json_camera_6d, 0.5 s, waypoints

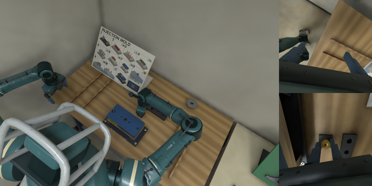R 13 118 1116, -7 52 85, 34 -79 51, 27. L -446 2 995, -7 52 85, 37 -78 51, 110. Base. Camera 1042, 7 -52 -85
{"right": {"position": [0.013, 0.118, 1.116], "rotation": [-0.936, -0.330, 0.119, 0.343, -0.788, 0.512], "gripper": 0.027}, "left": {"position": [-0.446, 0.002, 0.995], "rotation": [-0.927, -0.352, 0.133, 0.369, -0.779, 0.507], "gripper": 0.110}, "base": [0.000, 0.000, 0.000]}

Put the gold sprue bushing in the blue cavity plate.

{"right": {"position": [-0.011, 0.087, 1.014], "rotation": [-0.961, -0.265, 0.076, 0.264, -0.810, 0.523], "gripper": 0.000}, "left": {"position": [-0.446, 0.002, 0.995], "rotation": [-0.927, -0.352, 0.133, 0.369, -0.779, 0.507], "gripper": 0.110}, "base": [0.000, 0.000, 0.000]}
